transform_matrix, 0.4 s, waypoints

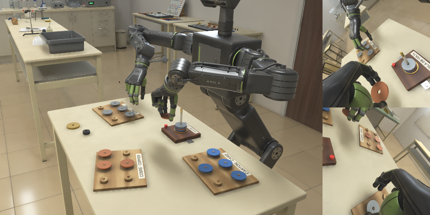R 395 -98 97, 3 2 -100, 77 64 4, 55, tips 15 12 124, 24 82 125, 6 82 125, -10 41 66, -21 39 59. L 405 182 139, 0 -2 -100, 1 100 -2, 42, tips 15 -18 124, 24 -75 125, 7 -74 125, -10 -41 60, -21 -40 55. Base. Camera 907 1089 605, -43 -81 -39, -89 46 0
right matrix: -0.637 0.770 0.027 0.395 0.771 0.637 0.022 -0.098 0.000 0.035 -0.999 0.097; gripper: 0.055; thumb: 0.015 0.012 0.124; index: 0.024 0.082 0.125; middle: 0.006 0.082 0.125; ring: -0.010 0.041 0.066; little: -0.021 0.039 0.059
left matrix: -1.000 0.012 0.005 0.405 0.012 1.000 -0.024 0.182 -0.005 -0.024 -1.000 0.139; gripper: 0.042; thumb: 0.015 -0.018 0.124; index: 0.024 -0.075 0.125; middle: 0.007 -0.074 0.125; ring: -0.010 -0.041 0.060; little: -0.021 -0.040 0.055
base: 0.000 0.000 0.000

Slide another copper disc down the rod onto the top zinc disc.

right matrix: -0.637 0.770 0.028 0.430 0.771 0.637 0.020 -0.181 -0.003 0.034 -0.999 0.066; thumb: 0.015 0.011 0.124; index: 0.024 0.081 0.125; middle: 0.006 0.081 0.125; little: -0.022 0.040 0.059
left matrix: -0.961 0.276 -0.004 0.324 0.276 0.961 -0.028 0.128 -0.004 -0.028 -1.000 0.156; gripper: 0.026; thumb: 0.015 -0.023 0.124; index: 0.023 -0.073 0.125; middle: 0.007 -0.071 0.125; little: -0.021 -0.041 0.054
